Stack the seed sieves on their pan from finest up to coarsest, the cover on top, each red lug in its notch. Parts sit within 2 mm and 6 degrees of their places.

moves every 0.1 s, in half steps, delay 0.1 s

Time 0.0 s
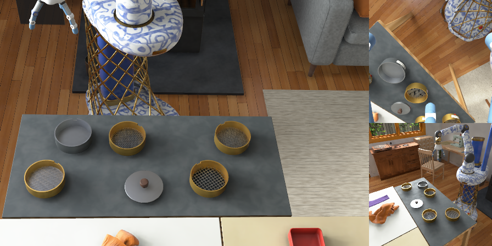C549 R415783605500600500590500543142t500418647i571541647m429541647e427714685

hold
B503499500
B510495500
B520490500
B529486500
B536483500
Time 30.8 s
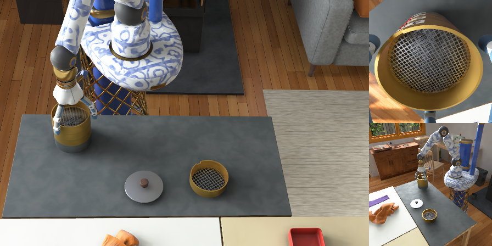C549 R432828539501600499554499416139t500421647i567538647m433539647e459708592

R529446491500496500500
R556468480500490500500i500501500
R584488471500488500500
R602498467500486500500
R609498463500484500500
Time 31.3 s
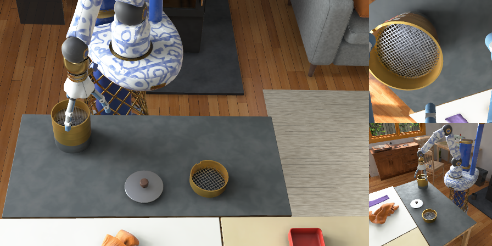C549 R448818534501600499560499420142t500418647i571541647m429541647e467705597

R611500462500484498500
R613502464500484498500
R611504464500482498500
R611510464498482500500
R611522464498484500500
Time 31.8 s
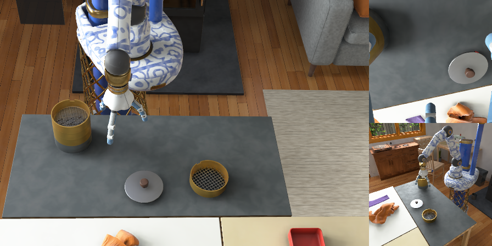C549 R479819525501600500572500431142t500418647i571541647m429541647e475708589

R613532464500484498500
R613538462500484498500
R611542462498484500500
R611546464498484500500
R611546464498484500500
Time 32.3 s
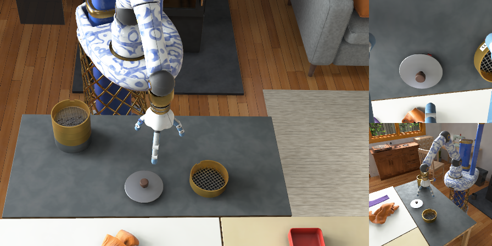C549 R510829515500600501582500443142t500418647i571541647m429541647e487718574

R611546462498484498500
R609544463498484498500
R600540467498484500500
R581532473498488500500
R554522480498492500500
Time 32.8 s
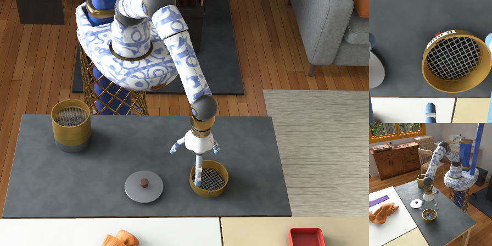C549 R537840506500600501589501455142t500418647i571541647m429541647e500732564

R530512487
R511504495498498498500
hold
hold
hold
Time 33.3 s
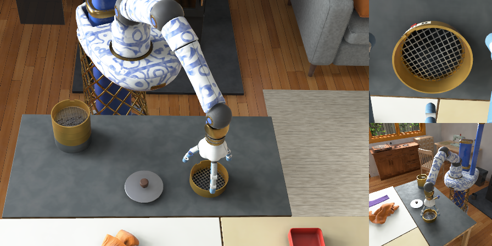C549 R545843504500600500591500459142t500418647i571541647m429541647e505739561

R503510494t500502500i498499500m502499500
R505522490t500508500i494496500m506496500
R507536491t500511500i491494500m510494500
R505546492t500510499i492495499m509495499
R502540496t500508499i492495499m509495499
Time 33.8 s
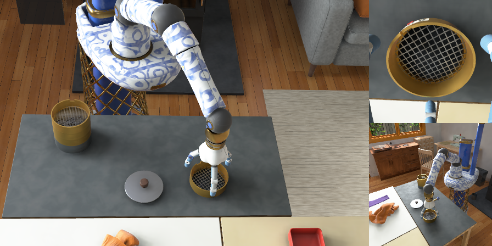C549 R547849502500600500591500459128t500428647i563536647m438536647e507744558

R500526500t500506500i491495500m509495500
R500512502t500497501i499499501m503498501
Rt500501502i493496502m508495502
Rt500507502i487493502m514492502
Rt500510502i487492502
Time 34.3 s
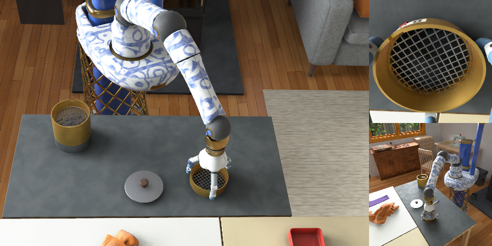C549 R547854502500600500591500459119t500430648i558533647m443533647e507746558

hold
Rm514492502
R500498500
R496488502
R487470505t500508501i487492501m513491501
R467440511500504500500
R442414520500510500500
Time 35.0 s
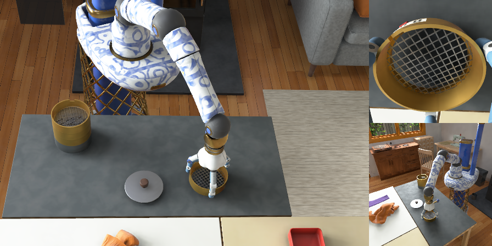C549 R545851502500600500591500459119t500431648i558533647m443533647e506744558

R416398529500512500500
R398392533502514502500
R389394536502516502500
R387406538502516500500
R387430538502514500500i488492501
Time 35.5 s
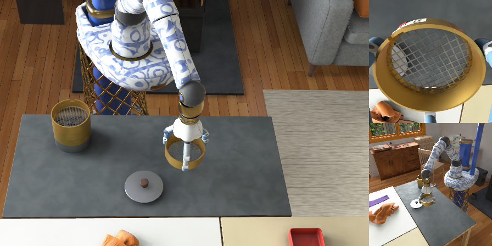C549 R519822510500600499585499447118t500430648i558533647m443532647e487716577

R389456536502514502500
R389480536502516502500
R389494536502516500500
R387498538502516500500
R389498538502514502500
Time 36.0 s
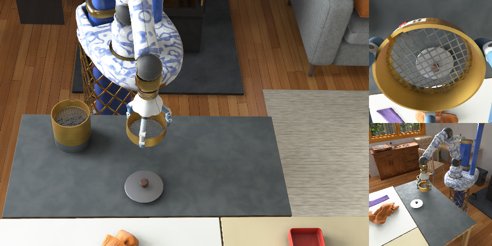C549 R488814520501600499576499435119t500430647i558533647m443532647e476707590

R391498537502514502500
R391498537502516502500i488491501m512491501
R389498536502516502500
R391500537502516500500
R391500537500514500500
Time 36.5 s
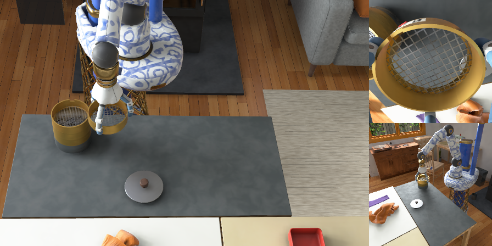C549 R458814530500600500566500425119t500430647i558532647m443532647e468704597

R395498537500514502500
R410502533502512502500
R431506523502510502500
R457512511
R481514506500504500500
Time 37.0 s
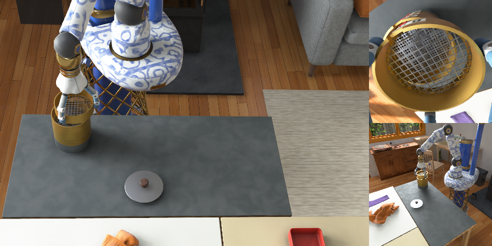C549 R433815538500600500557500418119t500430647i558532647m443532647e463705598

R494510503
R500502500500500502500
hold
R500498500i489491501m512490501
R500500500
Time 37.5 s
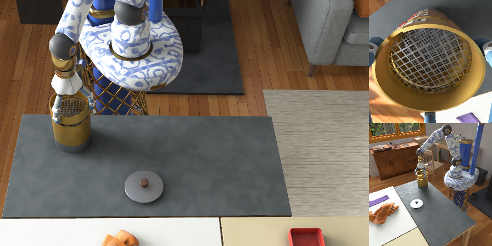C549 R432817539500600500556500417119t500430647i558532647m443532647e462705597

R500504500
R502508498498498500500
R502508498
R500508500498500500500
R500508500
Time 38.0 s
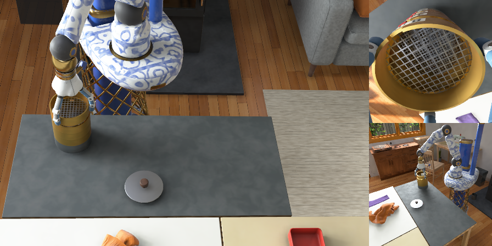C549 R432819539500600499557499418119t500430647i558532647m443532647e462706596

R500508500
R500508500
R500508500
R500508500
R500508500
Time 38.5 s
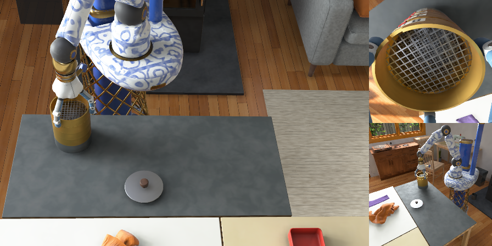C549 R432822539500600498556499417119t500430647i558532647m443532647e461706595

R500498500i489491501m511490501
hold
hold
hold
hold
hold
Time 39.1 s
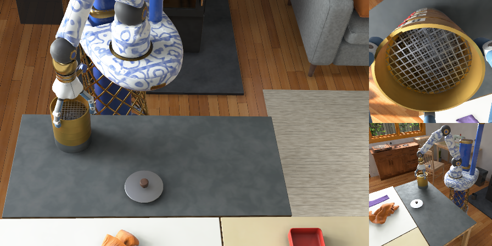C549 R432822539500600498556498417119t500429647i558532647m443531647e461706595

Rt500508502i490491501m510491501
R500500502t500504501i495496501m505496501
Rt500501500i500501500m500501500
R500500500t500499500i501501500m499501500
Ri501500500m499500500
Rt500498500i502500500m498500500
R500496500500502500500t500497500i503501500m497501500
R500478500t500494500i506504500m493505500
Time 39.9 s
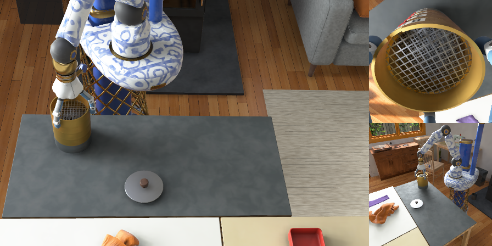C549 R432822539500600498556499417126t500425647i561533647m440533647e461706595

R500458500t500496500i505504500
R502450502502500500500t500499500i503504500m496504500
R500454500504500500500
R500472498t500501500
R500492500t500501500
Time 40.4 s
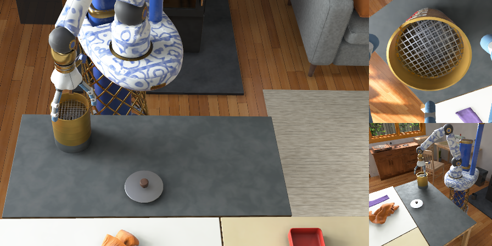C549 R432811539500600500556500417138t500422647i566538647m433538647e464704600

hold
hold
R511496493500502500500t500506500i497498500m504498500
R526492483500506500500t500511500i492495500m509495500
R550490467500510500500t500511499i491495499m509495499
R569492455500516500500t500508499i492495499m509495499
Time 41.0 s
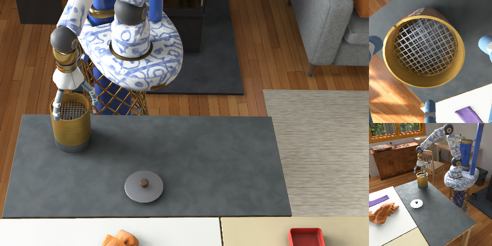C549 R436810536500600500553500415122t500432647i560535647m440534647e465704599

R582494446500520500500t500505500i491495500m509495500
R589500441500520498500t500504500i490494500m510494500
R591506437498520498500t500505500i490494500m510494500
R593514440498520500500t500507500i490494500m510495500
R593530440498520500500t500508500i490494500m510494500
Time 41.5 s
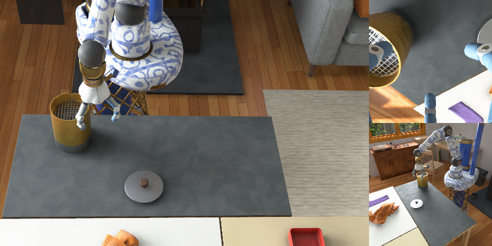C549 R460810521500600500536501407094t500441646i546527647m454526647e471707590

R593548440498520498500t500508500i490494500m510494500
R591564439498520498500t500508500i490494500m510494500
R591574439498522500500t500508500i496498500m505498500
R589576441498522500500t500511500i495497500m505498500
R582576444498520498500t500512500
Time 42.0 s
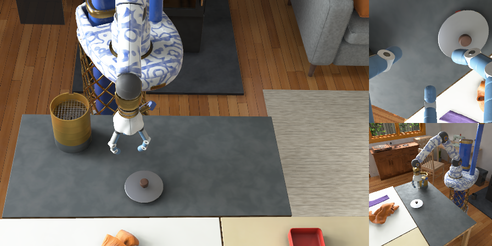C549 R486826504499600501516501401066t500454646i534519647m467519647e482721570

R565572455496518498500t500502500i494497499m506497499
R546564469496516500500t500501500i499499500m501499500
R524546484498512500500t500502500i499499500m501499500
R507528493498508498500t500507499i494497498m505497498
R498512498t500502500i501501500m499500500
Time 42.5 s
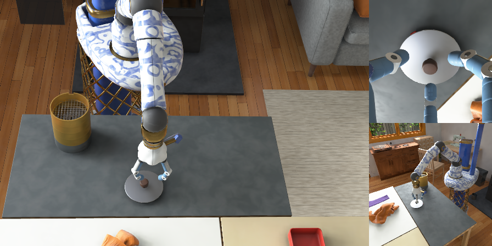C549 R500843495500600501502501400055t500462647i530517647m471517647e489732560

Rt500501500
hold
hold
R488500495t500502500i498499500m502499500
R479504492t500504500i496498500m504498500
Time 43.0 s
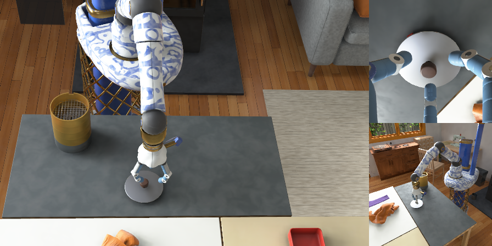C549 R500843495500600500501500400054t500465646i530518647m470517646e489732560

R477514491t500504500m504498500
R481524492t500504500i496498500m504498500
R488532495t500504500i496497500m504498500
R496536500t500504500i496497500m504498500
R500528500t500504500i496497500m504498500
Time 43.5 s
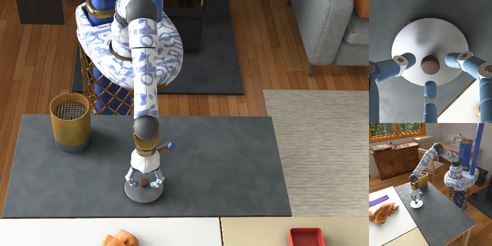C549 R495850493500600500501500400041t500471646i525514647m476514646e487737557

R502518500t500504500i496498500m504498500
R502508500t500504500i496498500m504498500
Rt500504500i496498500m504497500
Rt500504500i496498500m504497500
Rt500504500i496498500m504497500
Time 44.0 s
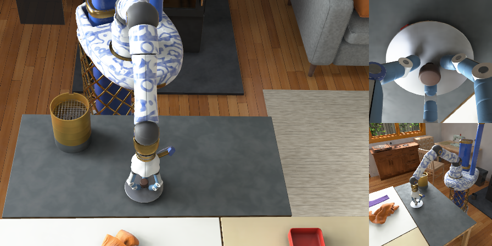C549 R495853493500600500501500400028t500477646i519511647m481511647e487738556

Rt500504500i496498500m499500500
Rt500499500i496497500
Rt500501500i498499499m504498499
Rt500506497i494496496m509495496
R498498500t500509497i491495495m512493495
R500486500m510494495
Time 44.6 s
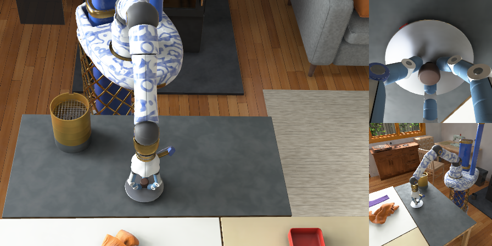C549 R495853493500600500501500400021t500481646i515508646m484509646e487738556

R498468502500498500500
R491442507500492500500t500506497
R480416516500488500500t500507497i491495495m510494495
R456400534500484502500t500508497i489494495m511493495
R432394551502480502500t500509496i488493494m513492494
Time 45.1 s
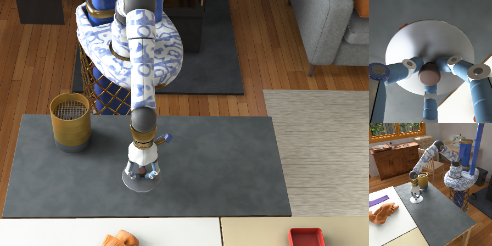C549 R490835497500600499509499400020t500481646i515508646m484510646e483726565

R415392565502478500500m513492493
R404394572502476500500
R399404576502476500500
R399420576502478500500t500510496
R399448576504478502500
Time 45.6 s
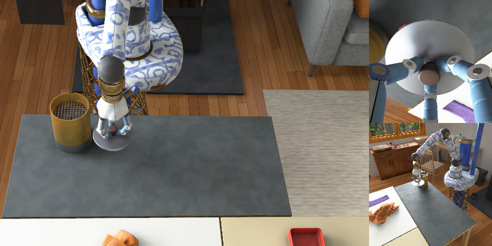C549 R464809516501600499531499405020t500481646i515508646m485509646e471708589

R399472576504478502500
R400488574502478500500
R404498572502478500500
R417504563504480500500
R436508549502484502500
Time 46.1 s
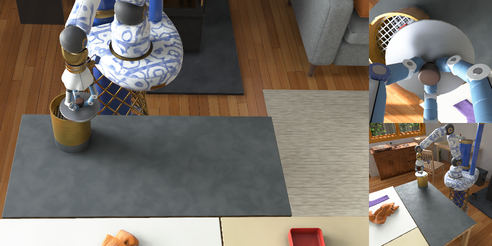C549 R438805535501600500550499413020t500481646i515508646m485509646e466703602

R461512530502492502500
R482514514502496500500
R494510503
hold
hold
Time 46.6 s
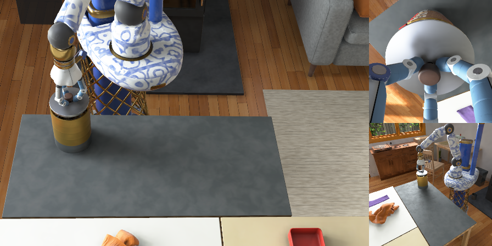C549 R432808539500600500554500416020t500481646i515508646m485509646e464703602

hold
R500502500500502502500
R498506500500504500500
R498510500500504500500
R500510500
R502510500
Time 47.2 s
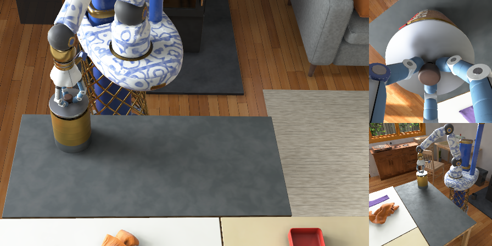C549 R432810539500600500552500415020t500481646i515508646m485509646e464704601

R500508500
R498508500
R500510500
R500510500
R500510500
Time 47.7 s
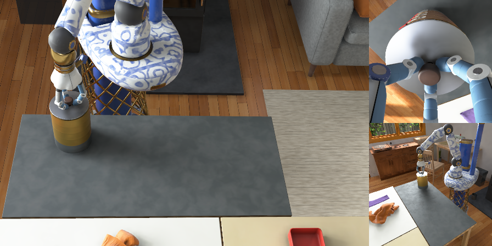C549 R432813539500600500552500414020t500481646i515508646m485509646e463704599

R500508500
R500498500t501510495i489495494m512491493
hold
hold
hold
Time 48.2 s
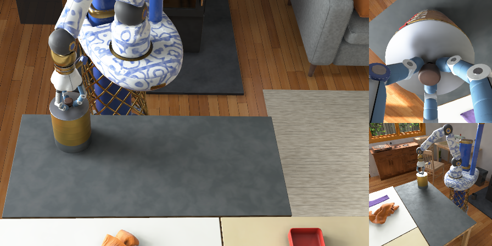C549 R432813539500600500552500414019t500482646i514508646m485509646e463704599

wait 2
R502500500t501506497i493497497m507495496
Rt500501500i499499500m501499500
R500500500500498500500t500499500i501500500m499500500
Rt500499500i502501500m499501500
Rt500498500i502501500m499501500
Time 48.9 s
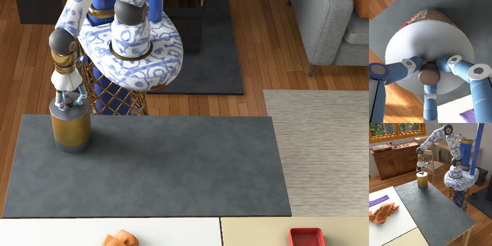C549 R432813539500600500553500415023t500480646i516509646m483510646e463704599

R500498500t500498500i502501500m498501500
R500488502t500492500i508505500m492504500
R500476502t500486500i513508500m486508500
R500454500t500483500i516509500m484509500
R502436502t500483500i516510500m484509500
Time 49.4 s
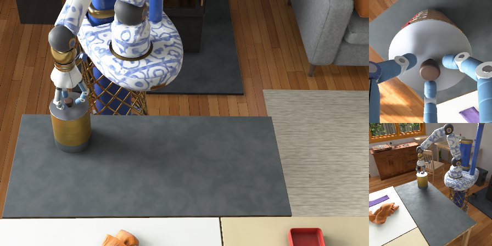C549 R432808539500600500553500415051t500465646i528516646m471517646e464703602

R507436513t500483500i516509500m485509500
R511448525t500488500i512507500m489507500
R521468545m493504500
R532486562
R535496570
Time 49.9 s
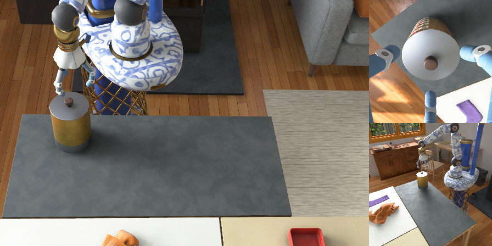C549 R437796549500600499553500415087t500448646i544526646m455526647e470700617

R531500566
R523502547
R515500528
R507500513
hold
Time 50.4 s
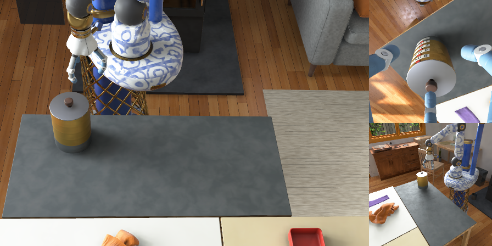C549 R442796560500600500553500415088t500448646i545526646m455526646e474699628

hold
hold
hold
hold
hold
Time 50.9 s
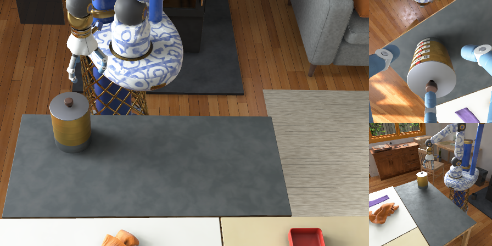C549 R442796560500600500553500415088t500448646i545526646m455526646e474699628

hold
hold
hold
hold
hold
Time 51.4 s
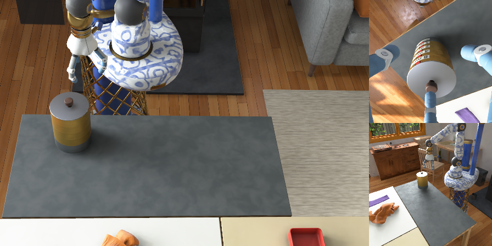C549 R442796560500600500553500415088t500448646i545526646m455526646e474699628

done
